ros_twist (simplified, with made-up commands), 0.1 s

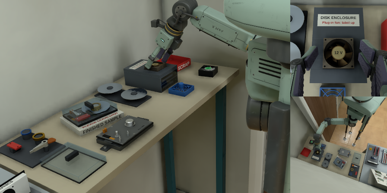R 855 -135 97, 53 17 -83, 31 -95 0, 79. Base. Camera -213 619 557, 76 -49 -42, -57 -81 -9

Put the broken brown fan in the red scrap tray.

twist: {linear: {x: 0.000, y: 0.000, z: 0.000}, angular: {x: 0.00, y: 0.00, z: 0.00}}
gripper: {position: 0.051}
cmd_vel: {linear: {x: 0.000, y: 0.000}, angular: {z: 0.00}}
